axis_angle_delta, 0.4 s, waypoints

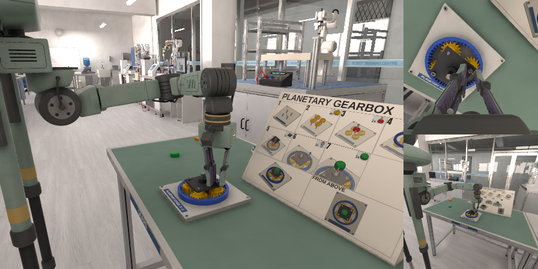R 564 -341 63, 0 0 -100, 62 -78 0, 17. Base. Camera 233 -858 354, 47 84 -27, 87 -49 0

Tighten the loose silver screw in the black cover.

position: 0.5 -0.3 0.0; rotation: 0.00 0.00 1.00 51.9
base: 0.0 0.0 0.0
